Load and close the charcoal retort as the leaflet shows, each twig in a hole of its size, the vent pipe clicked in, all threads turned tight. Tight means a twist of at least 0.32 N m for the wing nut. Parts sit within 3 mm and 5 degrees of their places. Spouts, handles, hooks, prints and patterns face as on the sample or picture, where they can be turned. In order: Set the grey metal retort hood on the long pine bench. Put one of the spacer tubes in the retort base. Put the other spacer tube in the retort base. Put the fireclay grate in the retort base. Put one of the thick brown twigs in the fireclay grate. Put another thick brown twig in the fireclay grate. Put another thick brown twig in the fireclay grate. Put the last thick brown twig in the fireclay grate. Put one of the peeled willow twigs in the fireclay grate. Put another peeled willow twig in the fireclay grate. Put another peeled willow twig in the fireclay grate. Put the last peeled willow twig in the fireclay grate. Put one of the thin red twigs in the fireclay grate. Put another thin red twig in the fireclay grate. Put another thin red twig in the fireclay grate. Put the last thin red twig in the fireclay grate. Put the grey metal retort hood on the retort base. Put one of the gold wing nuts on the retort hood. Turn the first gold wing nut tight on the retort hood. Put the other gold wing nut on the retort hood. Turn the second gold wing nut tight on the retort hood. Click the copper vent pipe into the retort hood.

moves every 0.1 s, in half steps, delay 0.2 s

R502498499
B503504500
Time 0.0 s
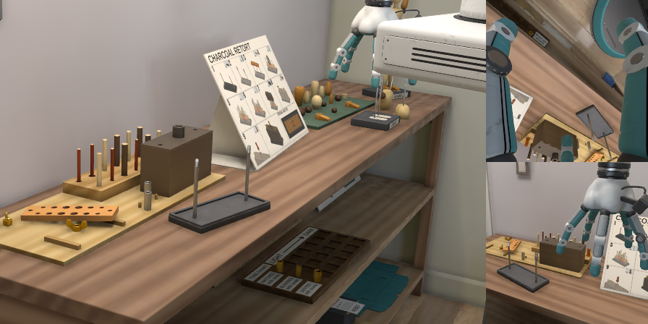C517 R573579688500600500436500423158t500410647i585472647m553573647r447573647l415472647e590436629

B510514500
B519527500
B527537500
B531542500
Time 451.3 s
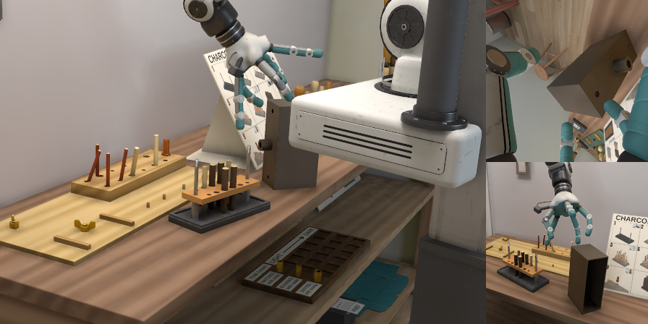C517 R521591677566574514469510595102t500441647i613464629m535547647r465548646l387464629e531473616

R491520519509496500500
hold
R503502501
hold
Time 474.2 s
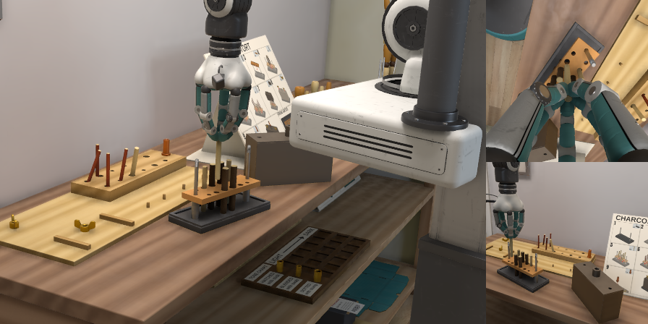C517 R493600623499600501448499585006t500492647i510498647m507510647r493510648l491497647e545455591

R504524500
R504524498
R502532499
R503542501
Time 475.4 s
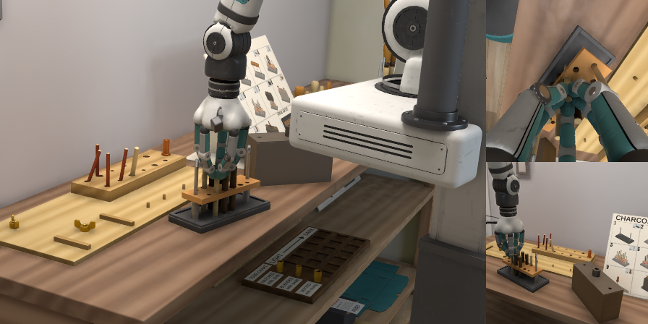C517 R493619623498600501448498585006t500492647i510498647m507510647r494510648l491498647e532464599

Rt500499500i501500500m500501500r500501500l499500500
hold
Rt500499500i501500500m500501500r500500499
Rm500500499r500500499l499500499
Rt500497499i502499499m502502499r498502499l497499499
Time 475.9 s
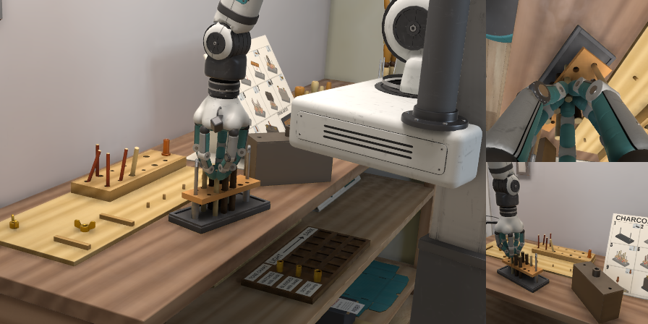C517 R493619623498600501448498585010t500490648i512498648m508512648r493512649l489497648e532464599

Rt500492499i505498499m504504499r496505499l494498499
Rt500492499i505497499m504505499r496505499
Rt500495500m502502500r498502500
Ri501498500m500499500r500499500
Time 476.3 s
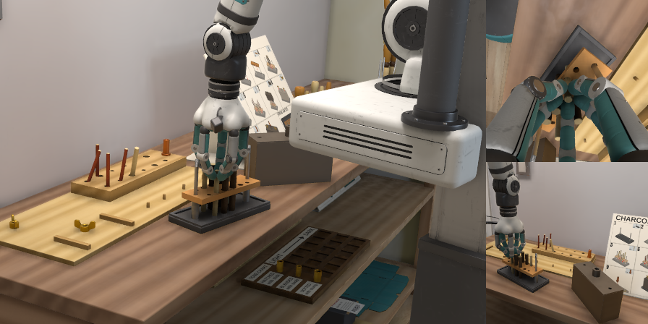C517 R493619623498600501448498585017t500485647i514497647m510514647r491514647l486496646e531464600

Rm499498500
R503496501l500499500
R503488501
R503476501t500499500i502500500m500501500r499501500l499499500
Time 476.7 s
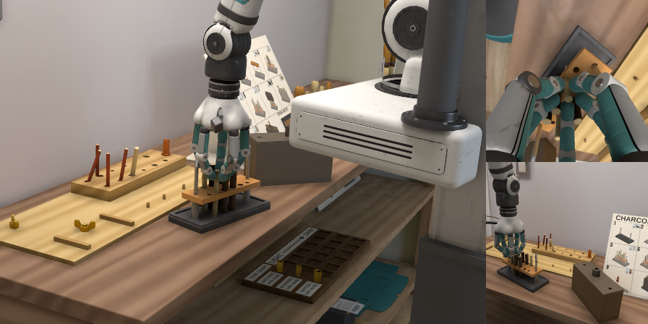C517 R493619623498600501448498585020t500482647i517495647m511515647r490515647l483495646e532464599

R494460507500504500500m501501500l498499500
R482448517498508501500
R459454539496514500500i501499500
R437466558495520498500
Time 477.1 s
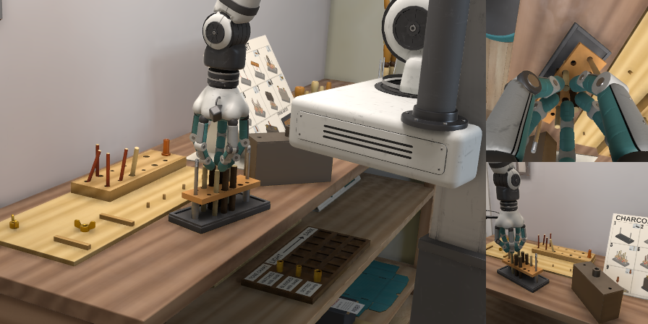C517 R492612625498600501449498586021t500481647i518495647m511515647r489515647l482494646e535462598

R424476569492526497500
R420480570492530497500
R420484570492532497500
R420484570492532497500
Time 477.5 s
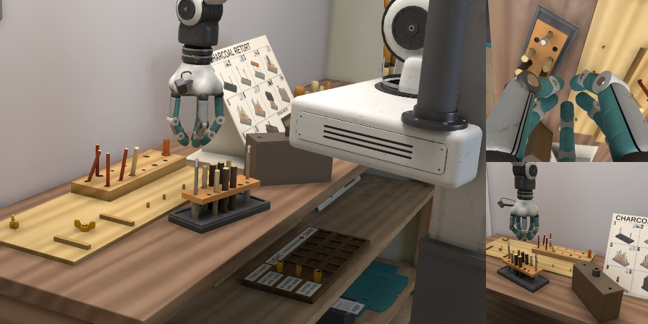C517 R477606637499600496464503593022t500481647i519494647m511515647r489515647l481494646e533464601

R421484572494530496500
R423488571495528498500
R429500562495524498500
R444512550497518499500
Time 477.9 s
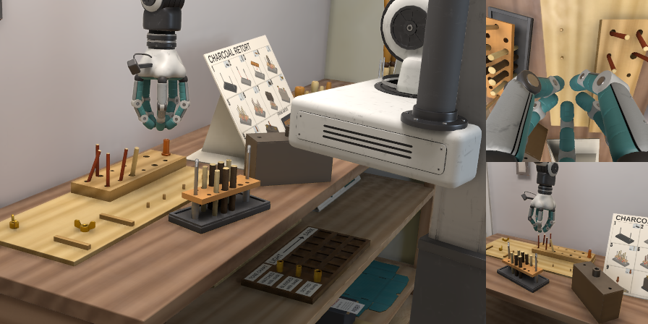C517 R459602652501600491487510599022t500481647i519494647m511515647r489515647l481494646e524474610

R466518531500510500500
R487518515500504500500
R500512504
R503504501
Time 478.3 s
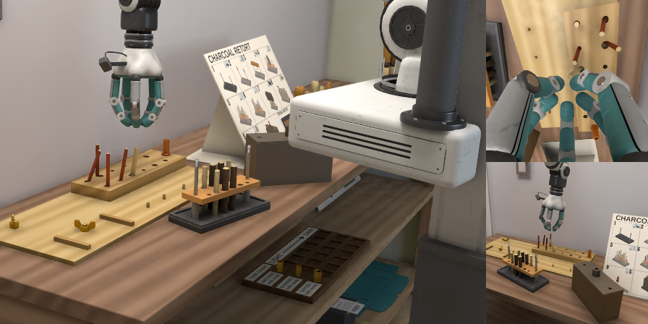C517 R449606661502599488498512599022t500481647i519494647m511515647r489515647l481494646e516486617

hold
hold
R502506499
R502518499
R503536501
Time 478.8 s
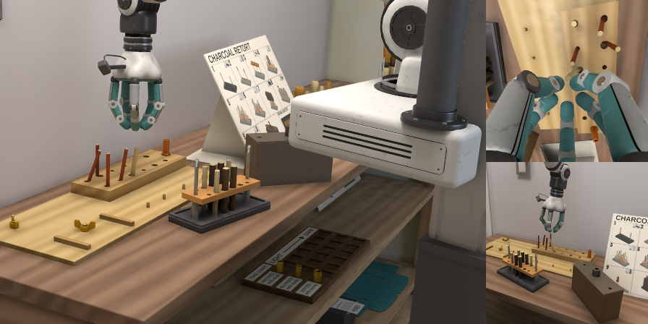C517 R448607662502599488499512599022t500481647i519494647m511515647r489515647l481494646e515488618

R503548501
R503548501
R503536501
R497520508
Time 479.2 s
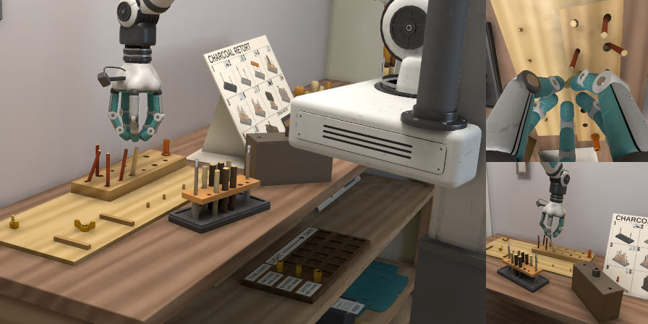C517 R448614662502599488499512599022t500481647i519494647m511515647r489515647l481494646e513492619

R492508517t500503500i498501500m499499500r501498500l501501500
R491498519t500506500i495502500m497496500r503495500l504502500
R493494519
Rt500506500i495502500m497496500r504495500l505501500
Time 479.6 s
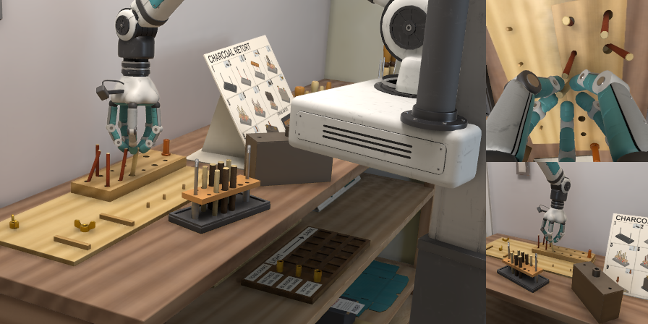C517 R447620664502599488499512599020t500482647i518494647m511515647r489515647l482494646e511498621

Rt500506500i495502500m496495500r504495500l505501500
R500498500t500506500i495502500r504495500l505501500
Rt500502499i494502499m499499499r502497499l505502500
Ri498500499r501499498l506502499
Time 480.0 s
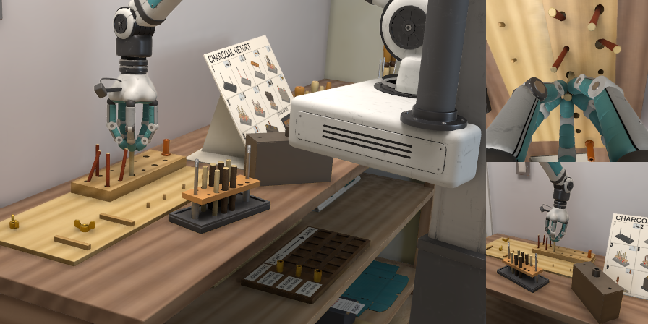C517 R446619666502599488499512599009t500489648i513496647m508511647r493510648l486496647e511498622

Rl507502499
Rl508503501
Rt500504498i494502497m497496498r504495497l507502498
R504492500t500509496i488504494m494491495r507490494l511503492
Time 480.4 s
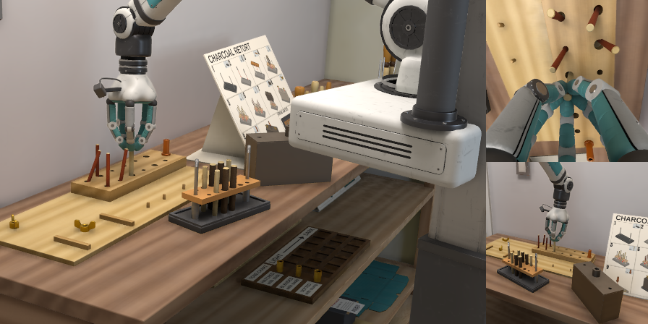C517 R446619666502599488499512599009t500489648i512496648m508511647r493510648l489497648e511499622

R504482500t500512493i483505490m490487491r510486490l516504486
R503470501t500511494i485505491m491489492r509487491l515503488
R502460499i485505491
R505456497500496500500m492488491l513504491
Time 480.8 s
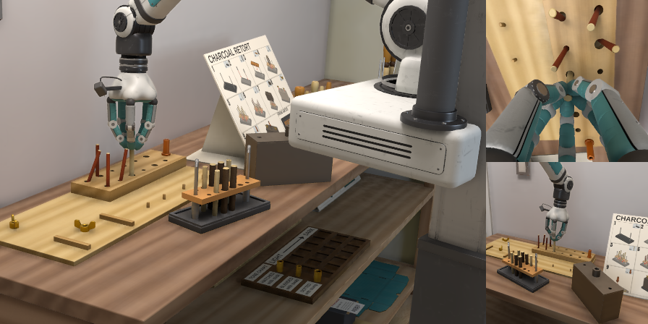C517 R446618666502599488499512599006t500490647i511497647m507510647r494509647l491498648e511498622

R513456494501486502500t500510494r510487491
R531458486502468504500
R551454476503450505500t500511493i484505490m491488491
R567456469504434505500i484506490r510486490l515503491
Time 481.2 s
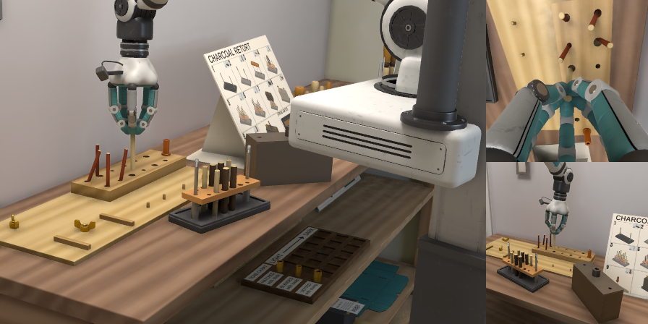C517 R447609665502599489494512599006t500491647i510497647m507510646r493509647l490498647e514492620

R576462464506422504500t500512493
R576470464505416502500l514504492
R572474464503416501500
R570476465503416501500
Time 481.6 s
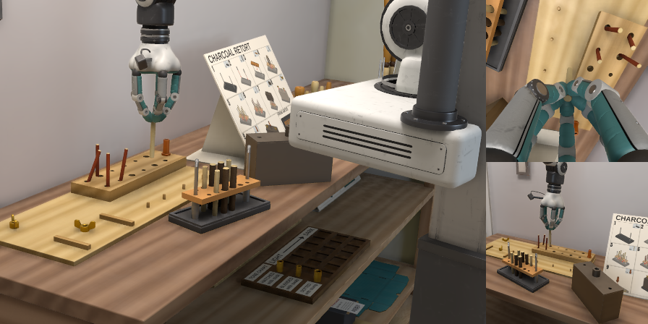C517 R462600658502600494442506581005t500491647i510497647m507510646r493508647l490498647e525474611

R569476468504414500500
R569476468504414498500
R568474466503414496500
R568474466503414496500
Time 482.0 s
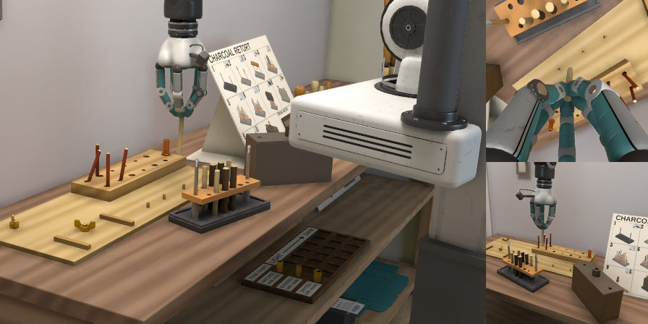C517 R475596652504600498408504538006t500491647i510497647m507510646r493509647l490498647e533466605

R571476467504414494500
R574482465503418492500
R575494463501424493500m491487491r511485489l512503493
R564512468501436493500
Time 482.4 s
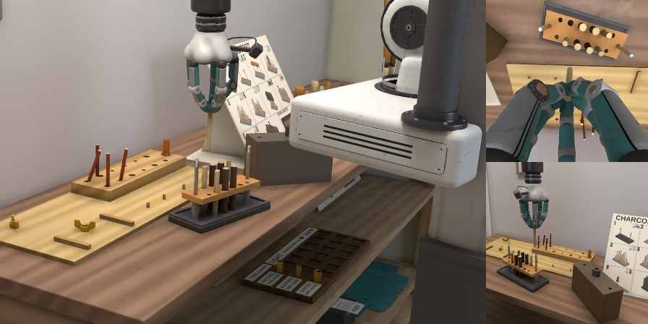C517 R490591644506600504403506475005t500491647i510497647m507510646r493509647l490498647e544457596

R547532478502450495500
R527538487500466496500
R514532496501480497500
R504520500502490499500i483506489l512504493
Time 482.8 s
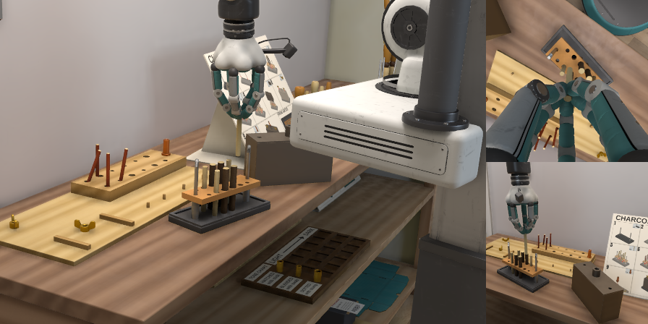C517 R503593638507599509427511433005t500491647i510497647m507510646r493508647l491497647e551454591

R502506499500496500500
hold
Rt499513492m491487490
hold
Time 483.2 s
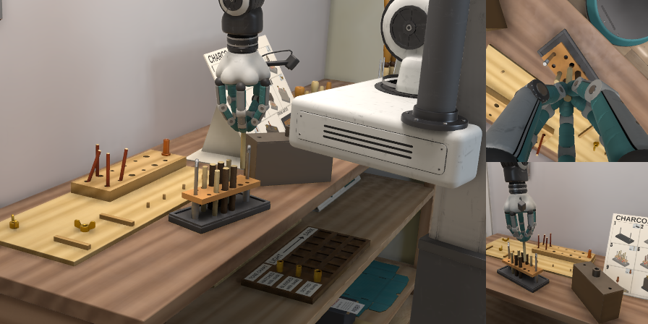C517 R504598637507599510434512426005t500491647i510496647m507510646r493508647l491497647e548455593

R503504501498500501500
R504514503495500504500
R504524505494500505500
R504532505495500504500
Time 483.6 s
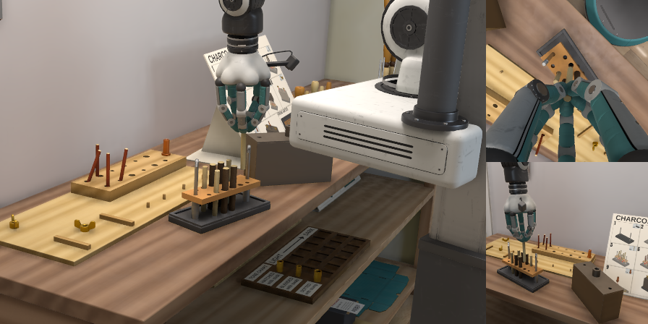C517 R504599637507599509434511425005t500491647i510496647m506509646r493509647l490497648e548455593

R503532501
R502524499
R502522499
R503528501
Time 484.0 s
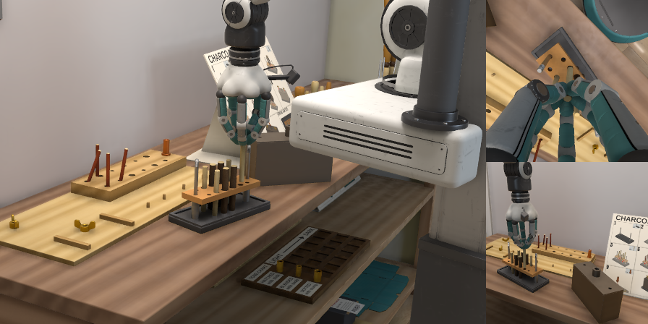C517 R504606638504600506434507425005t500491647i510497647m506509646r493509647l490497648e545457598

R503538501
R503546501
R502542499
R504530498t499513492r512485488l512504492
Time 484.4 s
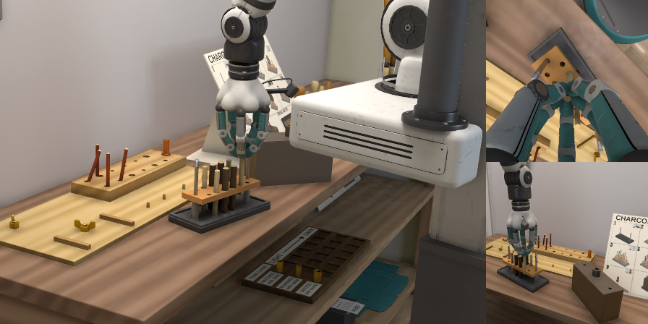C517 R504613638504600506434508425005t500491647i510497647m506509646r493508647l490497648e540460601

R504514498
hold
R503500501
Rt499513492i484505490m492487491r512486489l516505490
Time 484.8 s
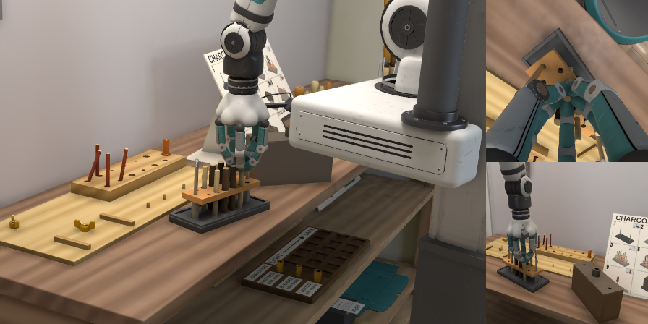C517 R504619638504600506434508425005t500491647i510497647m506509646r493509647l490497647e536464605

hold
hold
Rt499510495i487504493m494490494r509489492l512503493
Rt500503498i496502498m498497498r503496498l504501498
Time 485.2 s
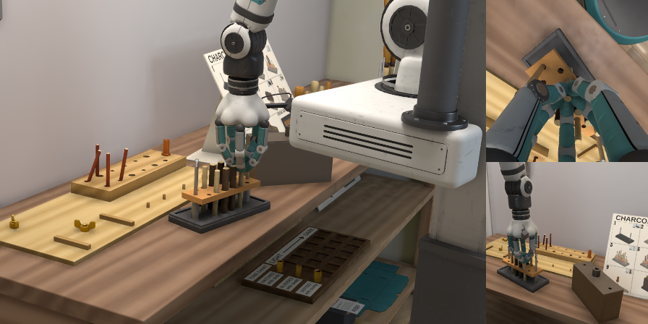C517 R504619638504600506434507425005t500491647i510497647m507509646r493509647l491498647e535464606

Rt500499500i500501500m500501500r499500500l500499500
Ri501500500
Rt500500499m500500499r500501499l500500499
Rt500500499i501500499m501500499r500501499l500500499
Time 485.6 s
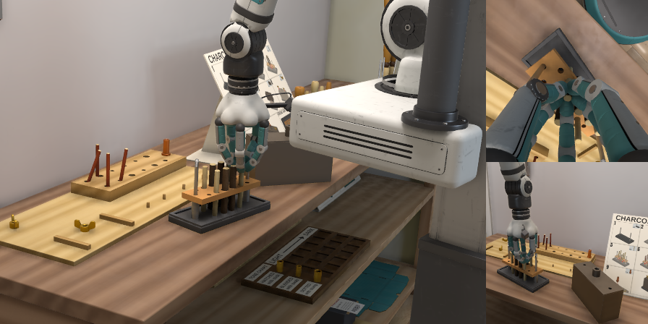C517 R504619638504600506434507425008t500489647i511496648m508511647r492510648l489497648e535464605

Rt500498499i503499499m502502499r499502499l498499499
Rt500494500i505498499m504506500r497504499l494498499
hold
Rm502503501l496498500
